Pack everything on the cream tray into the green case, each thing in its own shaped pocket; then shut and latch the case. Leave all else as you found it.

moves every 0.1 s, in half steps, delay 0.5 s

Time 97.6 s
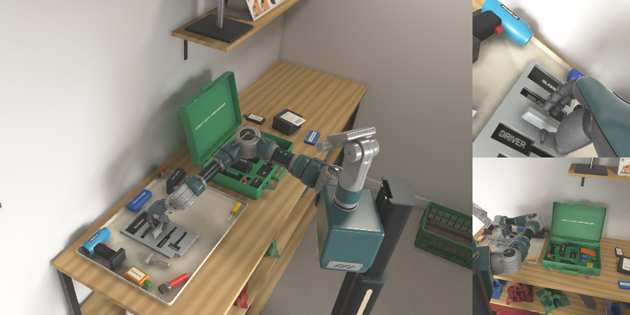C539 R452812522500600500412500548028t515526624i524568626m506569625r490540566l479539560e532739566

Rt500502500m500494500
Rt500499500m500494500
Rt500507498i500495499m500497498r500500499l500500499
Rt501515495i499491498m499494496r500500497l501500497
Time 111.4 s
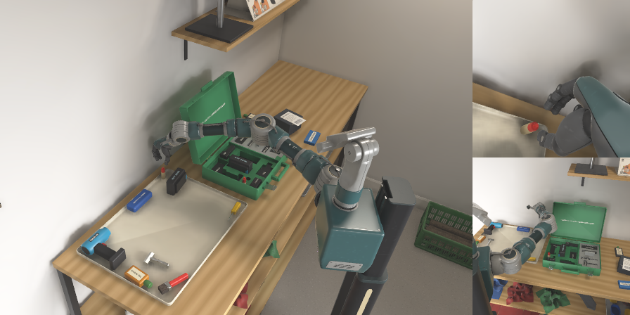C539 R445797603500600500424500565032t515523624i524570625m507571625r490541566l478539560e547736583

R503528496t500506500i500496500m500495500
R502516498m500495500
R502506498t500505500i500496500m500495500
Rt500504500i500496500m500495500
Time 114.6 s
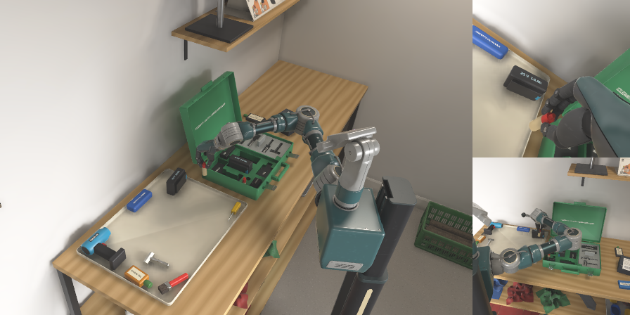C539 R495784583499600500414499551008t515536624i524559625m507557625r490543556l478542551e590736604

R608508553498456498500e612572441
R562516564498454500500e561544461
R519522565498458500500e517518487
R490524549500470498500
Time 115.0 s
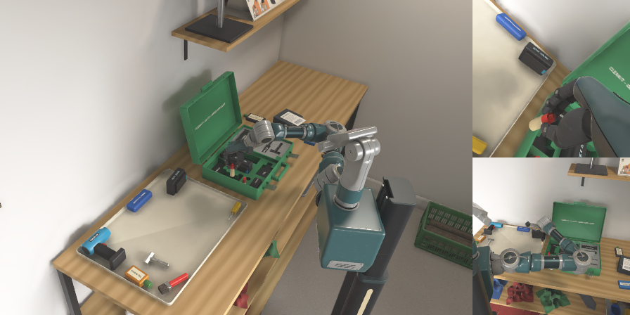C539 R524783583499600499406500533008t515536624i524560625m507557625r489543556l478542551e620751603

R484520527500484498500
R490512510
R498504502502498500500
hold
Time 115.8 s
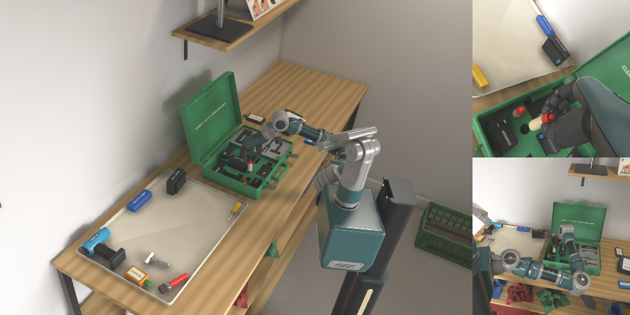C539 R539788600500600498400500493008t515536624i524560625m507557625r489543556l478542551e640766594

hold
R498498498
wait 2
R500502498502500502500
R500508500503500507500
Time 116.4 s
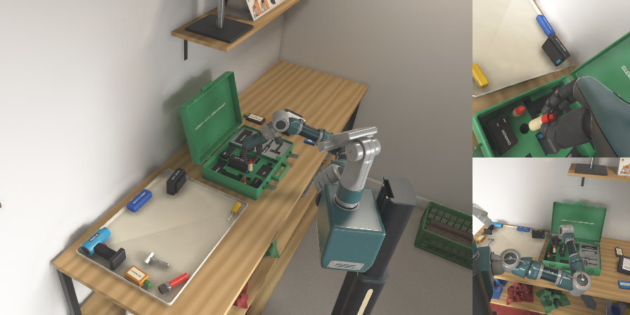C539 R539788600500600499400500493008t515536624i524560625m507557625r489543556l478542551e640765594

R500524500504500509500
R498538500506500509500
R498552500505500507500e518520483
R500556500t502512496m499495498e511520486
R500550498
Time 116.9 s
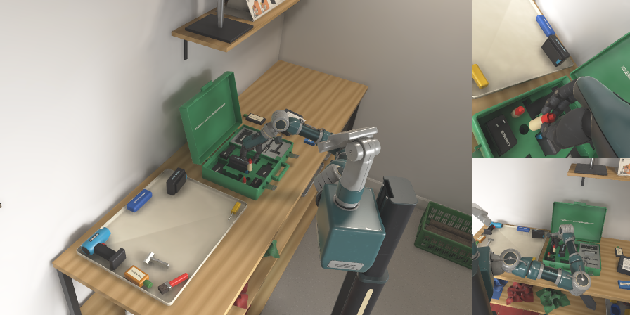C539 R539788600500600499400500493008t515536624i524560625m507557625r489543556l478542551e640765594

R500538498
R500528498t502509497m500496499
R500524498t502508498i499494498
R500522498t501507498m500497499
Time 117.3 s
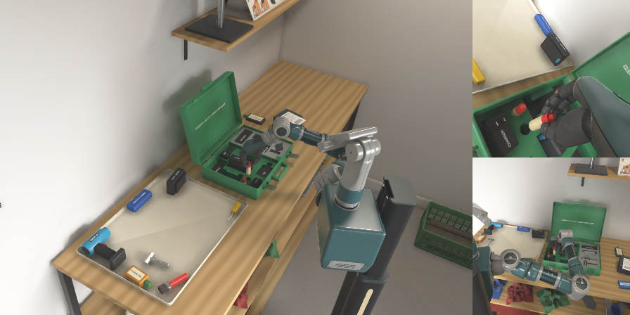C539 R538796600494600502400494493008t515536624i524560625m507557625r489543556l478542551e643768591

R500520498t501508498
R498514498
R498508498t500506498i499496499m500498499e498508498
R498508500t500502500i500499500m500499500
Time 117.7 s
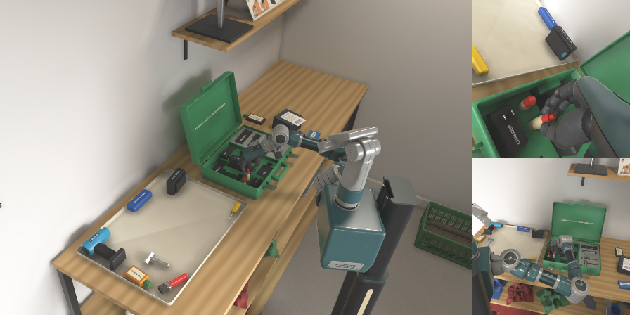C539 R538804601494600502400494493008t515536624i524560625m506557625r489543556l478542551e645770590

Rt500499500i500501500m500501500
Rt500499500i500501500m500502500
Rt500499500i500502500m500503500
Rt500498500i500503500m500503500
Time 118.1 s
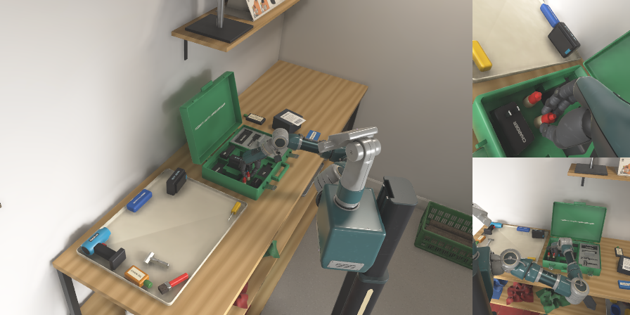C539 R538808600493600502400494493008t516535624i524559625m506556625r489543556l478542551e646770589

Rt500495500i500506500m500507500r500499501l500499501
Rt500492499i500507500m500509500r501497503
Rt500495500i500504500r500498506l501498505
Rr500499504l501499503
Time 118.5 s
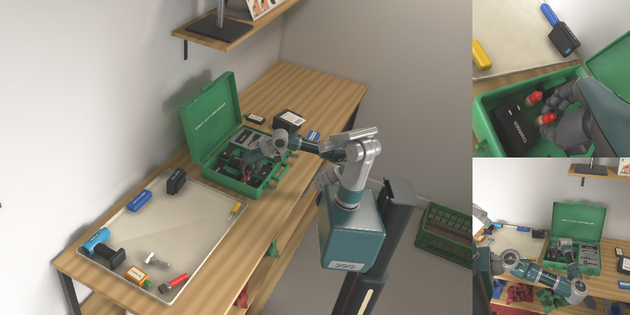C539 R538809601493600502400494493011t515533625i524561625m506557625r489543556l478542551e645771589

Ri499499500r500500503l501499506
Rr500501504
Rl500499504
Rr500501503l500500502
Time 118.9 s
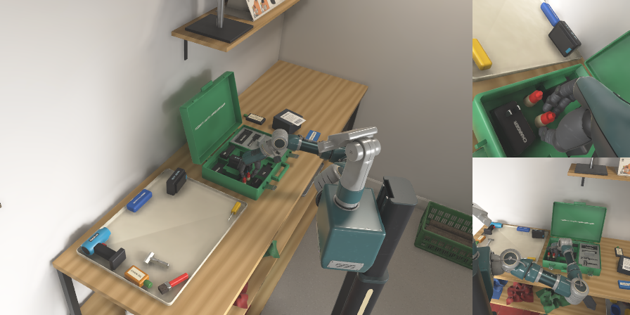C539 R538809601494600502400494493022t515528624i524567625m506564625r490541557l478541551e645771589

Rr500500502
R500498498
R500494498r500499501
R500484498
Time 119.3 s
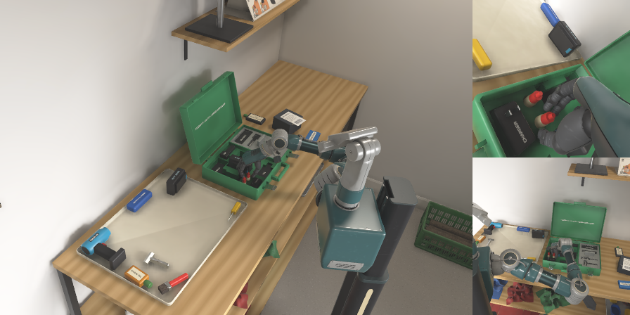C539 R538809601493600502400494493027t515526625i524568625m506568625r490540562l479539558e645771589

R501464496
R501444496500496500500e493494507
R498434489500486500500e485492511
R495438485500476500500t500498500i500503500m500502500e478490516
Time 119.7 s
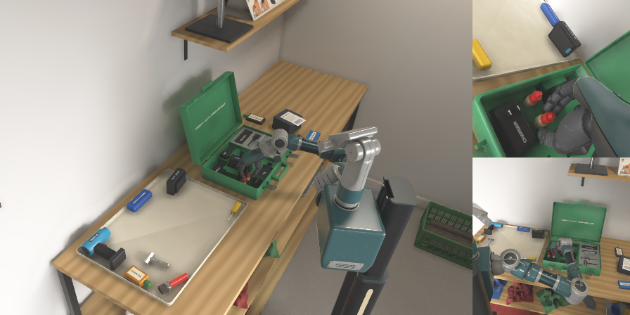C539 R538809601493600502400494493027t515526625i523567625m506568625r490541566l478539560e645771589

R493458476500460498500t500495500i500506500m500505500e471488521
R490480471500448498500e467486522
R488492469500442498500e463484523
R490494467500442498500e461482523
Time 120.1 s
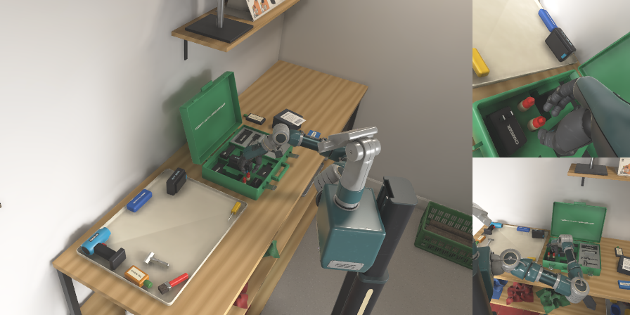C539 R538801600493600502401493491027t515526625i523567625m506568625r490540566l478539560e645770590

R491496465500440498500e456480524
R491496465500440498500
R489500465500440498500
R489502465500442498500
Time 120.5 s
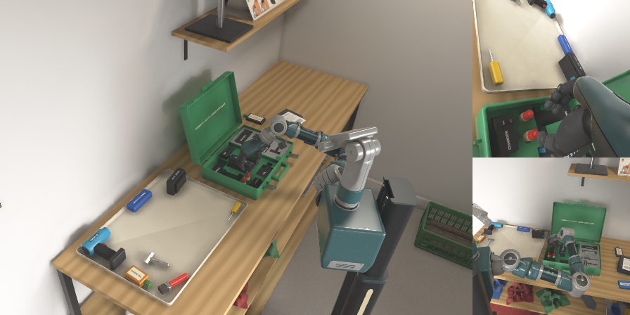C539 R537793596494600500408494462036t515521625i523573625m506572625r490540566l478539560e640767594

R490502467500442498500
R490500467500442498500
R491498465500440500500
R491498465502440500500
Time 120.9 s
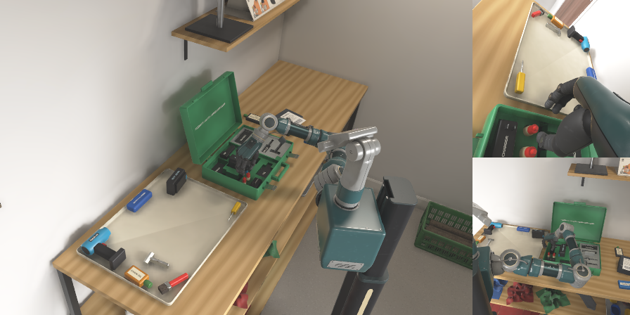C539 R535792589495600498432496427037t515521625i523573625m506573625r490540566l478539560e631763598

R491500465502440500500
R493500466502442498500
R493500466502442498500
R493500466502440500500
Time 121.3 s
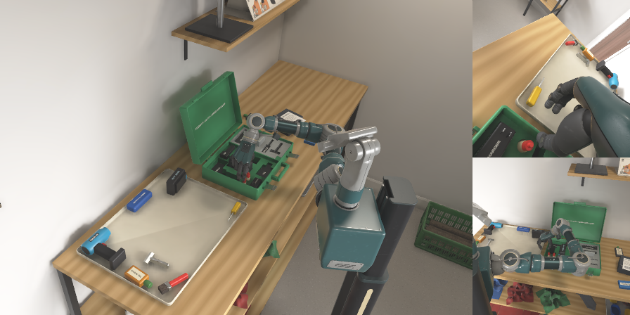C539 R532793582498600497468497405037t515521625i523573625m506573625r490540566l478539560e620754603

R491502465502440500500
R491504465502442500500
R491508465502442500500
R493512466502442500500
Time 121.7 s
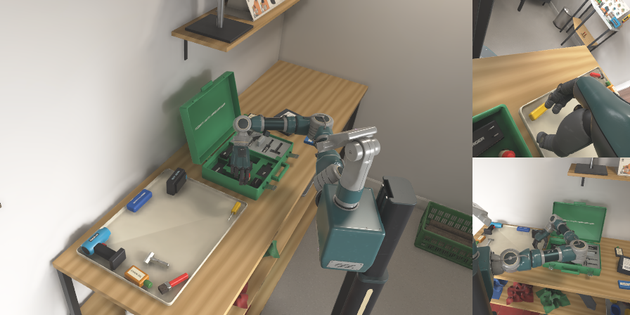C539 R531793576499600498510498401037t515521625i523573625m506573625r490540566l478539560e607745605

R493516466502440500500
R493520466502442500500
R492528468502446500500
R493536472502452500500
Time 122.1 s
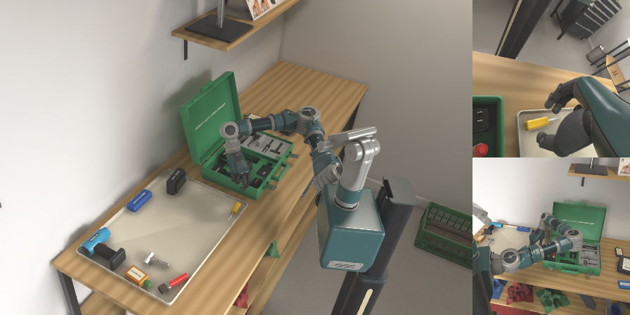C539 R528794569500600498551499414037t515521625i523573625m506573625r490540566l478539560e593737604

R496534481502466500500
R500526488500482500500
R501514494
hold
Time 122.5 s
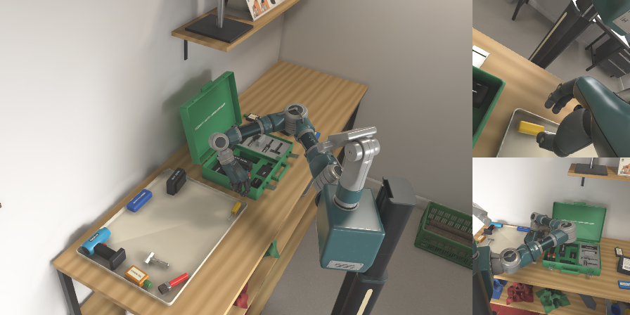C539 R526798562500600500581500442037t515521625i523573625m506573625r490540566l478539560e579733601

hold
R502498498
hold
R502498498
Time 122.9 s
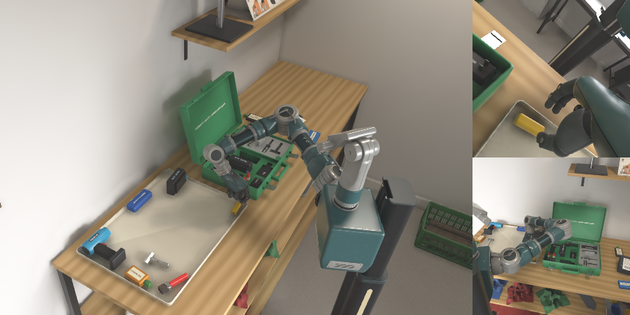C539 R526804559501600500592499461037t515521625i523573625m506573625r490540566l478539560e570733598

R502498498
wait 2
R500506500
R498514500
R494528501
R494538501
R496540499
R498534498
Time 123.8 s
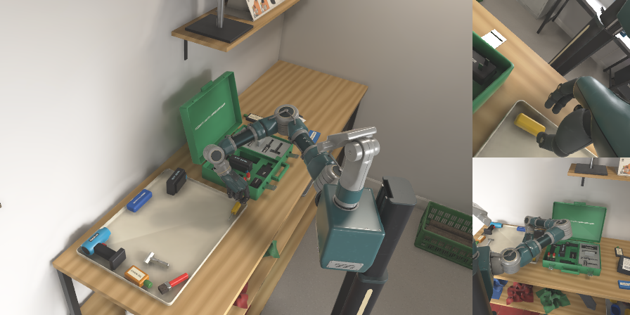C539 R526805559500600500592500460037t515521625i523573625m506573625r490540566l478539560e570733598

R500526498
R498518500e493502496
R496512501e493500496
R494508501e493502496
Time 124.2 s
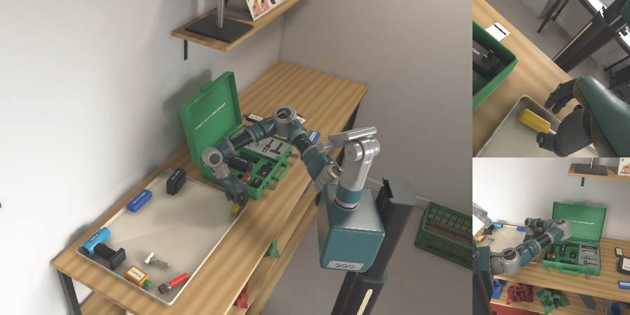C539 R524810560500600500592499460037t515521625i523573625m506573625r490540566l478539560e568734597

R496508501e493502496
R496506501t500505500i500498500m500497500
R496504501t500507500i500496500m500495500
R498502500i500496500m500495500
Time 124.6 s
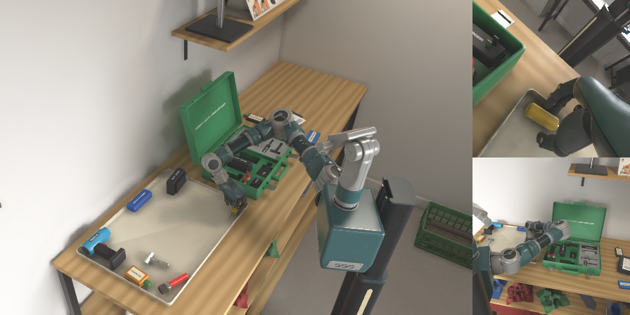C539 R524816560501600500592499460037t515521625i523573625m506573625r490540566l478539560e566736596

Rt500505500i500496500m500495500
Rt500505500i500496500m500495500
Rt500505500i500496500m500495500
Rt500505500i500495500m500495500
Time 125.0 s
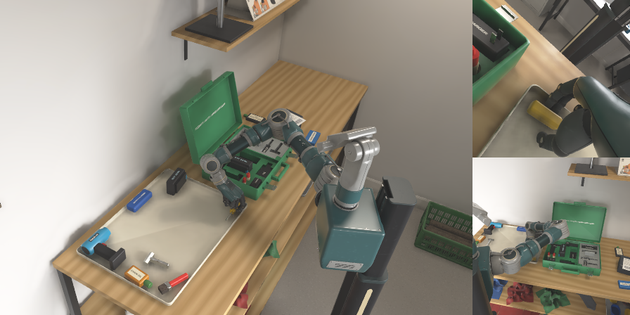C539 R522818561500600500592500460036t515522625i523573625m506572625r490540566l478539560e565736596

Rt500500499i500495500m500497500
Rt500505498i500498499m500498498
Rt501514495i499496498m500495497r500500497l501500498
Rt502523492i499493497m500492496
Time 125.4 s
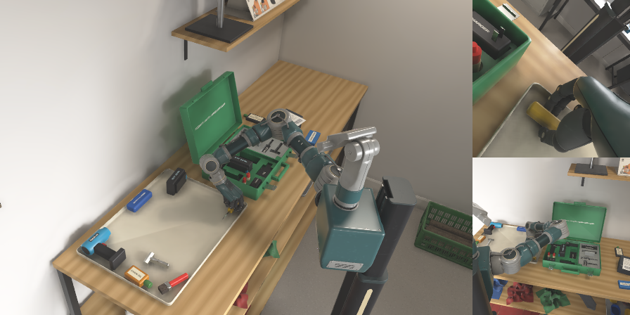C539 R522818561500600500592500460022t515529625i523568625m506566625r490540566l478539560e564736595

R500498498i499491497m500490496r500500497l501500497
R500490498r500500497
R502478498r500500497l501500498
R502448498r500500497l500500498
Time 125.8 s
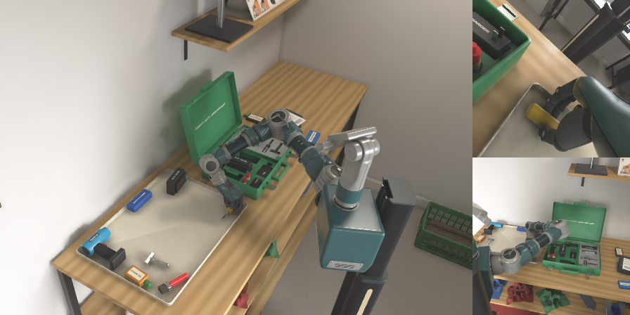C539 R522818561500600500592500460018t515530624i524564625m506563626r490540566l478539560e564736595

R502420498r500500497l500500498
R504400503500506500500e529472510
R510402512500514498500t502520493r500501497l500501498e533474511
R515428528498530498500e545490517
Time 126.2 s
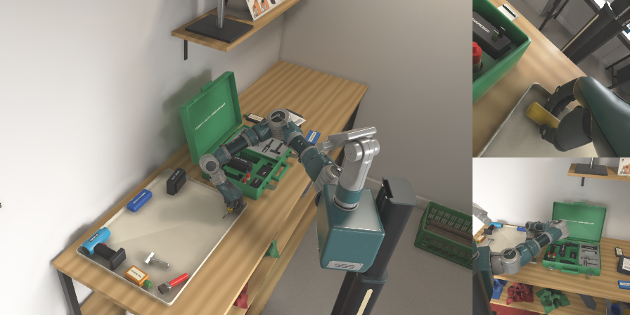C539 R522818561500600500592500460016t515533624i524565625m506563625r490540563l479539557e564736595

R522458543498542498500e555504521
R526480554497552495500r500501499l500501498
R527488557497556495500
R527490557496558497500
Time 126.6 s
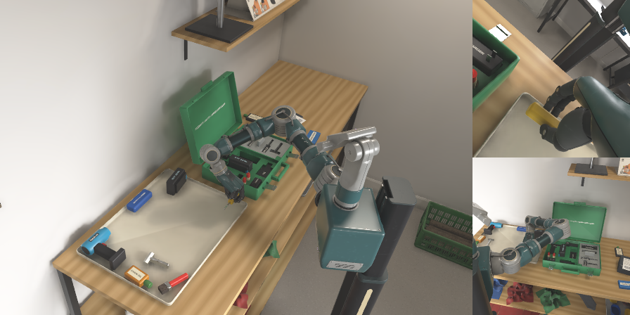C539 R522803561500600500591500459016t515533624i524565625m506563625r490540559l479539554e569732597

R527488557496558497500r499501499
R527490557496558497500
R527492557496558499500
R529492557496558499500
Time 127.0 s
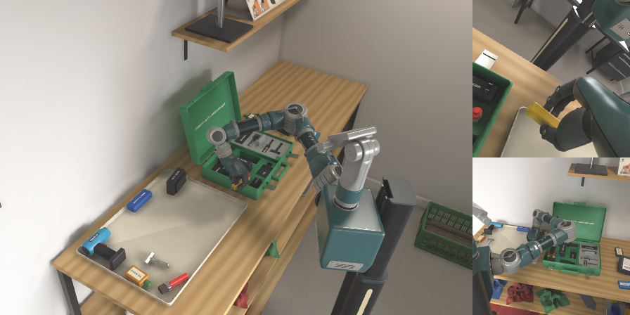C539 R525793569502600498577498436016t515533624i524565625m506563625r490541557l478541552e580732601

R529492557496558499500
R529494557496558499500
R529496557496558501500
R529496557496556501500e559544490
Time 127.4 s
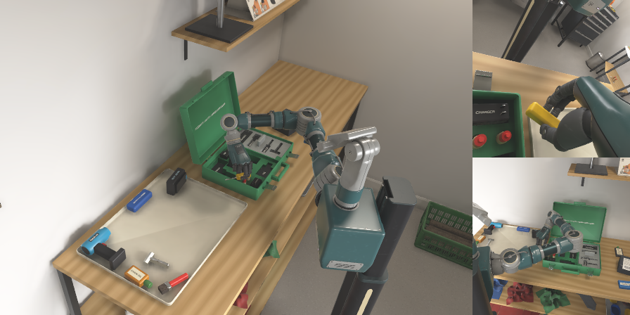C539 R531791581502600494544494410016t515533624i524565625m507563625r490542556l478541551e595739605

R529494557496556501500e556546487
R528494555495558503500e554542485
R530494555497558504500
R530494555497558504500
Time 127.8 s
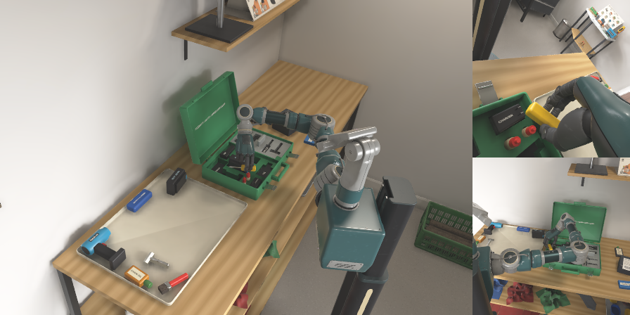C539 R536790594500600491504491401016t515533624i524565625m507563625r490542556l478541551e610746605

R530494555497558504500
R530498555497558504500
R528502555497556504500
R528502555497556504500e540528475
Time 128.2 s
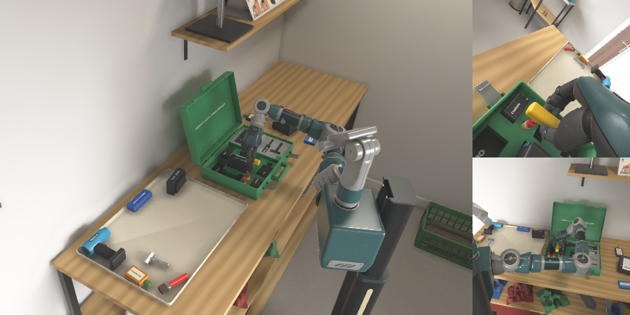C539 R541789606494599488464487408016t515533624i524565625m507563625r490542556l478541551e623755602

R528502555499558504500
R528504555499558504500
R528504555501558504500t503520494r500501500
R528504555501558504500
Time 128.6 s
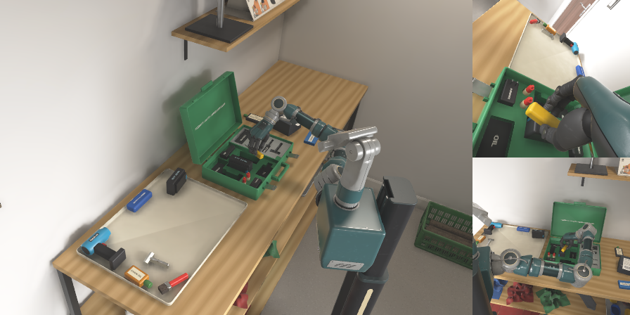C539 R547788618487599490430484431016t515533624i524565625m507563625r490542556l478541551e634761598

R526506552501558504500
R526506552501558506500e530514475
R524506552503556507500e525512479
R523508550503552505500e522506482
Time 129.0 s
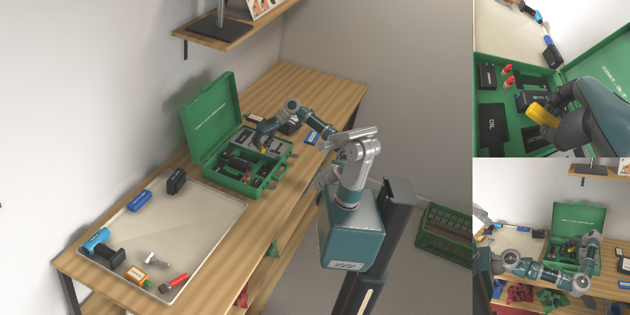C539 R552789630481598494408480465016t515533624i524565625m507563625r490542556l478541551e642766593

R520514543502546502500e517500487
R513516527502532502500
R505514513502518500500
R501508504
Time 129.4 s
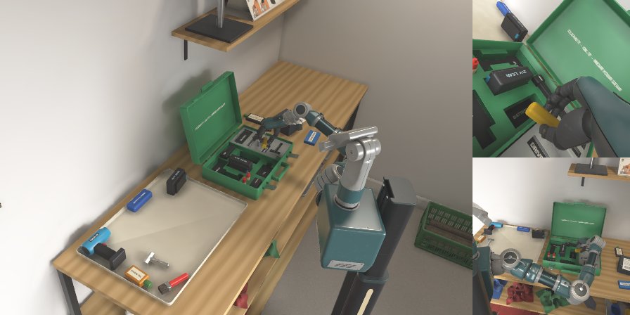C539 R558790642477597503403477505016t516533624i524565625m507563625r490543556l478541551e650768587

hold
hold
hold
hold
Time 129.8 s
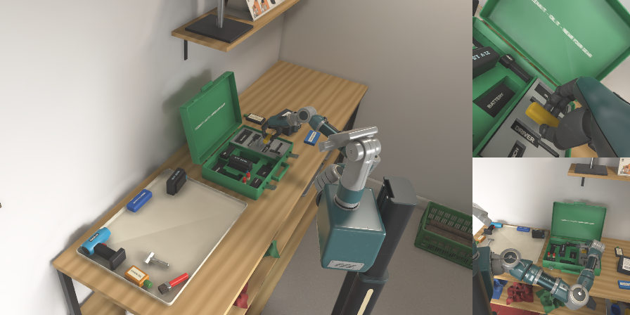C539 R562793651477597512410474535016t516533624i524565625m507563625r490543556l478541551e654769584

R498498498500502500500
R496498497
hold
R497500495
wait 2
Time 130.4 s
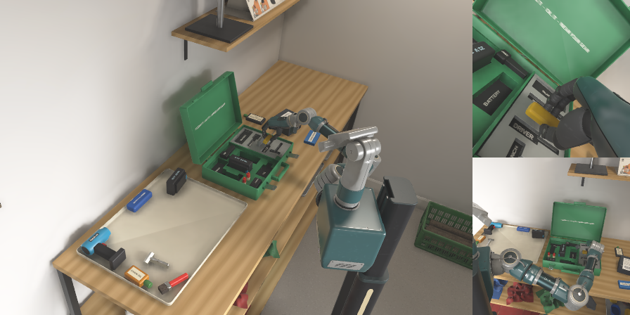C539 R562794652478597513411474538016t516533624i524565625m507563625r490543556l478541551e654769584

R498502498502500500500
R498510498504500499500
R498524498505500497500
R498538498505500497500
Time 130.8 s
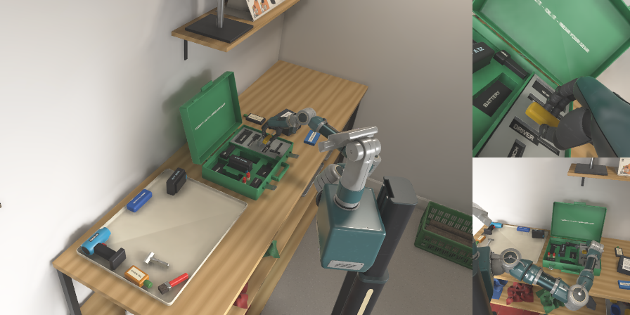C539 R562794652478597513411474538016t516533624i524565625m507563625r490543556l478541551e654769584

R498546498
R500542498
R500528498
R498514498t502515495i499493498m499492497
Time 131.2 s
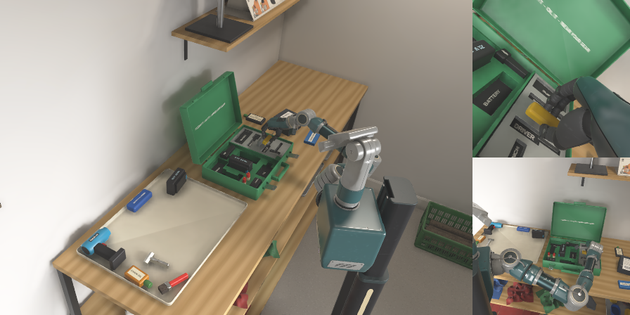C539 R562795652478596515411474538016t516533624i524565625m507563625r490543556l478541551e655769583

R498506498500500498500t500505498i500498499m500497499
Rt500499500i500501500m500501500
Rt500499500i500501500m500501500
Rt500498500i500502500m500502500
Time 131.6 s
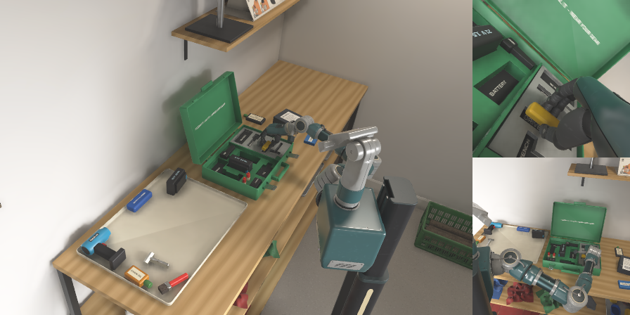C539 R562804652479596516411474538016t516533624i524565625m507563625r490543556l478541551e655770582

Rt500497500i500502500m500503500
Rt500495500i500504500m500505500
Rt500494501i500502500m500506500
Rt500494501i499500500
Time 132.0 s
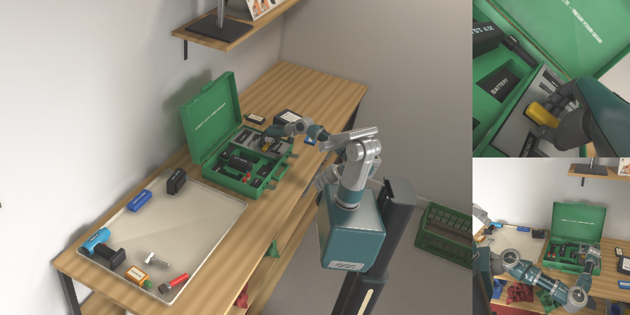C539 R562805652480597516411475538018t516532624i524566625m506564625r490543556l478541551e655771582

Ri500497500m500506501
Ri500497500m500507501
hold
Rm501508502
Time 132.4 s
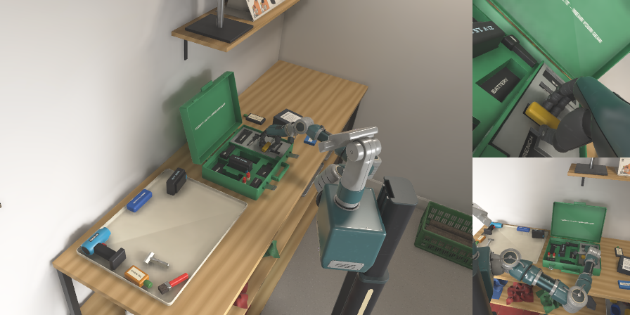C539 R562805652480597516411475538022t516530624i524570625m506565624r490543556l478541551e655771582

Rt500496501
Rm501509502
Rt499495501
R496498499m500509502
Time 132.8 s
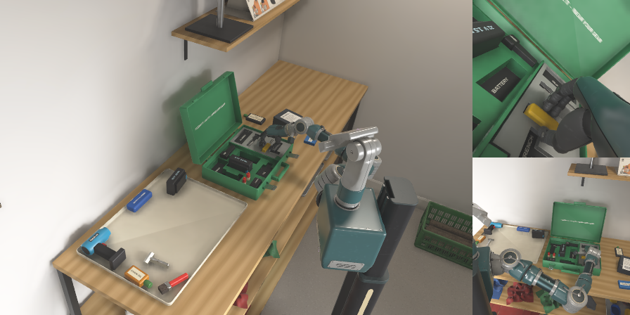C539 R562805652480597516411475538023t516529624i524567625m506566624r490543556l478541551e655771582

R496492497t499494501
R496480497m500509502e495502503
R496468497t500498500m500509502
R499456496m500501501r500499501l500499501
R501448496t500501499i500501500m500495499r500499504l501498503
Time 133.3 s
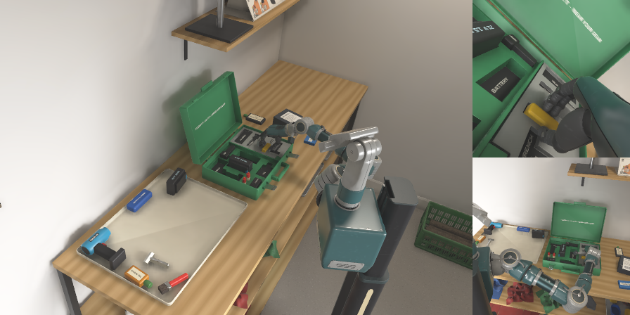C539 R563805652480597516411475538023t516529624i524567625m507567624r490543556l478541551e655771582

R501454496m500493499l501498505
R500466498r500499507
R498482498
Ri500501500r500499505l500500502
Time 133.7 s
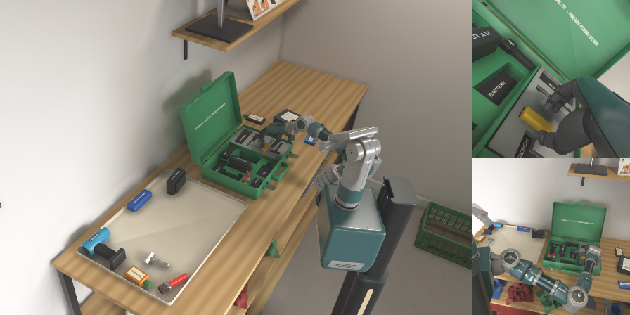C539 R562801652480597516411475538033t516524625i524567625m507576626r490543556l478541551e655771582

Rr500500502
Rl500500502
hold
Rl501500502 B503507500
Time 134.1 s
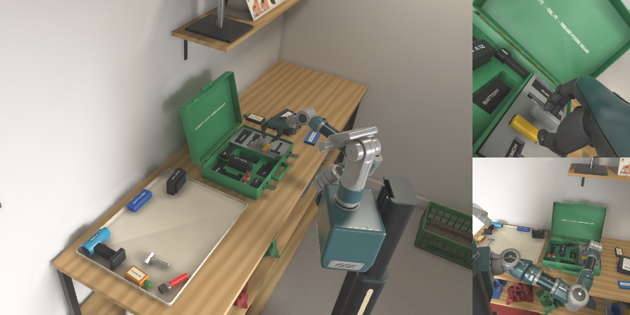C539 R563793652480597516411475538029t516524624i524568625m507569625r490541563l479539556e655767583

B508519501
B514533501
B520545501
B524553501
B526558501
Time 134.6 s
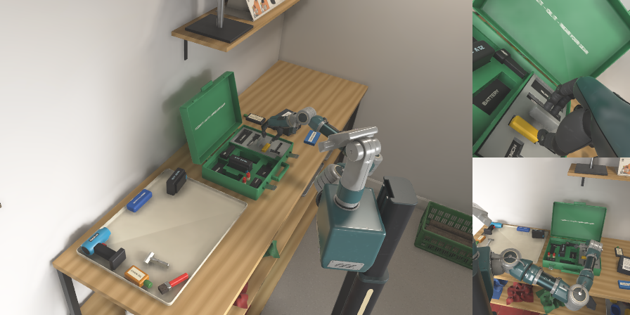C539 R562793652480597516411475538029t516525624i524569625m507569625r490541566l478539558e655767583

B526558501
B524555501
B521548501
B517538501
